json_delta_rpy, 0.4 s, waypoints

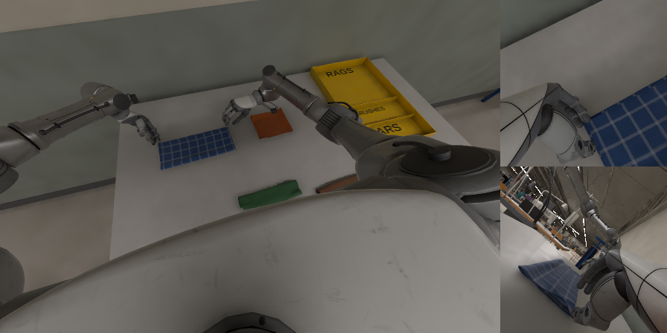R 644 -98 850, -1 60 -80, -16 79 60, 30, tips 15 28 134, 25 74 135, 7 73 135, -11 43 71. L 653 250 849, -60 -18 -78, -79 2 61, 30, tips 15 -28 134, 25 -74 136, 7 -74 136, -11 -43 71. Base. Camera 117 -19 1461, 41 -14 -90, -31 -95 0

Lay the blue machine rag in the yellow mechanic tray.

{"right": {"position": {"x": 2.0, "y": -2.8, "z": 40.8}, "rotation": {"roll": -15.2, "pitch": 3.1, "yaw": -7.7}, "thumb": {"thumb_x": -0.5, "thumb_y": 0.3, "thumb_z": 0.2}, "index": {"index_x": -0.1, "index_y": -0.2, "index_z": 0.0}, "middle": {"middle_x": 0.0, "middle_y": -0.1, "middle_z": 0.0}, "ring": {"ring_x": 0.0, "ring_y": 0.0, "ring_z": 0.1}}, "left": {"position": {"x": -18.4, "y": 4.4, "z": 41.4}, "rotation": {"roll": 2.9, "pitch": -12.6, "yaw": -14.8}, "thumb": {"thumb_x": -0.5, "thumb_y": 0.6, "thumb_z": 0.1}, "index": {"index_x": -0.3, "index_y": -0.5, "index_z": -0.6}, "middle": {"middle_x": 0.0, "middle_y": -0.7, "middle_z": 0.1}, "ring": {"ring_x": 0.0, "ring_y": 0.0, "ring_z": 0.1}}, "base": {"forward": 0.0, "left": 0.1, "turn_left": 0.0}}
